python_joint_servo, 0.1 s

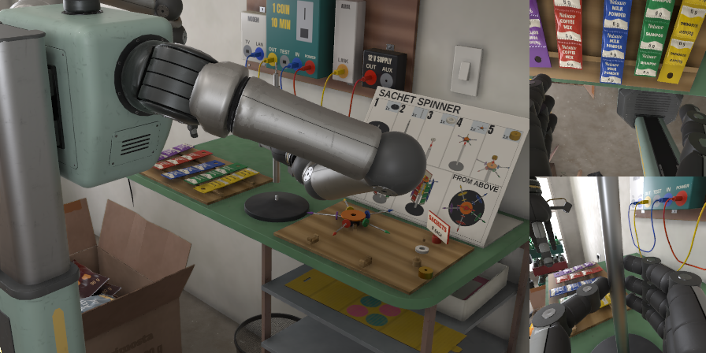R joints 62 55 -103 116 25 4 150, 539 -8 196, 49 87 0, 87 -49 1, 13, tips 0 -16 144, 23 14 146, 0 14 146, -23 14 146. L joints 122 52 -126 115 -73 13 -122, 477 304 164, 0 0 -100, 0 -100 0, 126, tips 0 76 145, 23 -74 147, 0 -74 147, -23 -74 147. Torso joints 742. Base. Camera -553 -1020 682, 67 65 -37, 70 -72 0
right.servo_j([1.082, 0.960, -1.791, 2.024, 0.428, 0.073, 2.613])
right.gripper.move(0.013)
right.move_thumb(0.000, -0.016, 0.144)
right.move_index(0.023, 0.014, 0.146)
right.move_middle(0.000, 0.014, 0.146)
right.move_ring(-0.023, 0.014, 0.146)
left.servo_j([2.136, 0.916, -2.202, 2.004, -1.283, 0.233, -2.126])
left.gripper.move(0.126)
left.move_thumb(0.000, 0.076, 0.145)
left.move_index(0.023, -0.074, 0.147)
left.move_middle(0.000, -0.074, 0.147)
left.move_ring(-0.023, -0.074, 0.147)
torso.move(0.742)
base.move(0.000, 0.000, 0.000)

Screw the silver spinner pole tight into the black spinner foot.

right.servo_j([1.067, 0.952, -1.791, 2.010, 0.438, 0.082, 2.617])
right.gripper.move(0.000)
right.move_thumb(0.000, -0.009, 0.142)
right.move_index(0.023, 0.010, 0.145)
right.move_middle(0.000, 0.009, 0.145)
right.move_ring(-0.023, 0.009, 0.145)
left.servo_j([2.136, 0.916, -2.202, 2.003, -1.283, 0.234, -2.127])
